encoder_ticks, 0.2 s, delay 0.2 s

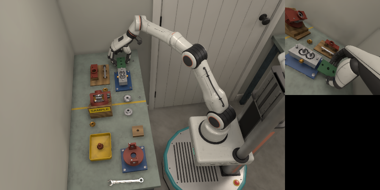R joints 51 38 62 15 78 -87, 606 -452 49, -1 11 -99, 100 9 0, 50, tips 21 30 176, 33 101 178, 9 102 178, -14 61 80, -31 59 72. Torso joints 349. Base. Camera 503 617 1147, -2 -59 -81, -100 4 0
2627,2481,2759,2217,2936,1057,50,21,30,176,33,101,178,9,102,178,-14,61,80,-31,59,72,349,0,0,2048

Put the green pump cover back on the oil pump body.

2624,2464,2696,2169,3014,1082,35,23,55,171,33,89,176,8,89,174,-14,61,79,-30,59,73,349,0,0,2048
